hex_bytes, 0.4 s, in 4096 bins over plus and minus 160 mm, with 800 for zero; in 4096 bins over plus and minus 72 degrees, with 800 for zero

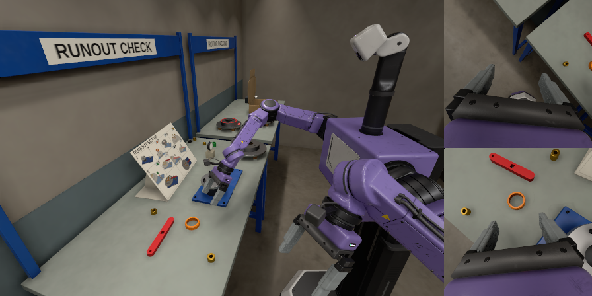R -77 586 744, -51 82 -27, -44 1 90, 85. L 144 415 289, -47 87 -18, -35 0 94, 94. Base. Camera 1551, -2 43 90, 100 4 0

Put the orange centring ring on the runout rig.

8CD797B1E7B17DA8601888008008007FF8027FC000800800800
